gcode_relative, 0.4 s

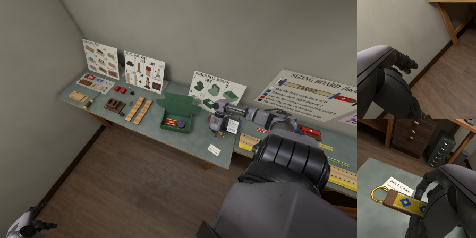R 177 -491 967, -21 -3 -98, -10 100 -1, 14, tips 16 27 107, 23 67 109, 5 44 64, -12 42 57, -27 38 52. L 592 425 1108, 0 0 -100, -100 0 0, 96, tips 15 12 123, 26 -105 124, 5 -106 125, -16 -106 122, -40 -102 103. Base. Head -52 62. Camera 199 -51 1802, 29 -37 -88, -79 -61 0

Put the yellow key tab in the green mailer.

T1 G91 G1 X65.3 Y59.2 Z9.7 A-0.2 B-0.1 C-26.7 S0.0
T1 M100 (thumb) 0.0 1.2 -0.2
T1 M100 (index) 0.0 -1.1 0.3
T1 M100 (little) -0.2 0.9 -1.0
